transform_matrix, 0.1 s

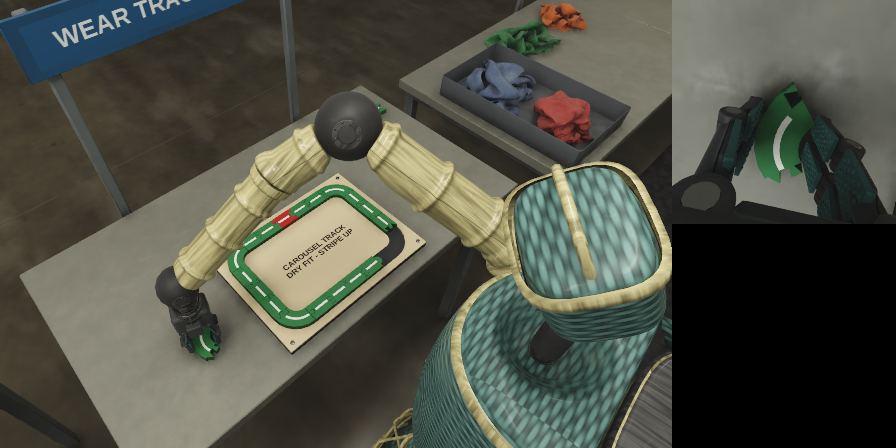R 664 259 25, 0 0 -100, -45 -90 0, 51. Base. Camera 83 425 1090, 42 -47 -78, -75 -67 0
matrix: 0.895 -0.446 0.001 0.664 -0.446 -0.895 0.000 0.259 0.001 -0.001 -1.000 0.025; gripper: 0.051
base: 0.000 0.000 0.000

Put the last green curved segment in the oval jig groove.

matrix: 0.895 -0.446 0.002 0.664 -0.446 -0.895 0.000 0.259 0.001 -0.001 -1.000 0.026; gripper: 0.043
